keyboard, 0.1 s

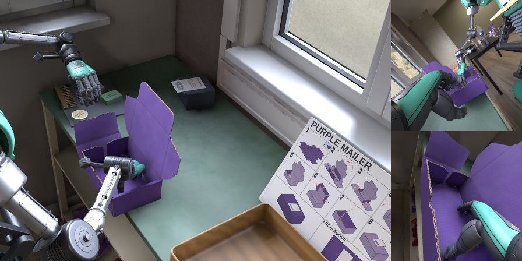R -159 1126 1124, 1 100 3, 16 -3 99, 96, tips 15 -12 122, 21 106 124, 4 107 125, -13 107 122, -28 106 101. L -316 987 1373, 26 86 -43, -45 50 74, 56, tips 15 -12 125, 21 -83 125, 4 -83 125, -12 -83 121, -27 -85 109. Base. Camera 1141, 3 62 78, 100 -5 0

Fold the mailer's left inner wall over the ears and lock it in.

R> x7 middle -2 0 0 L> x12 thumb 1 -14 -1 index 0 8 0 middle 0 4 0
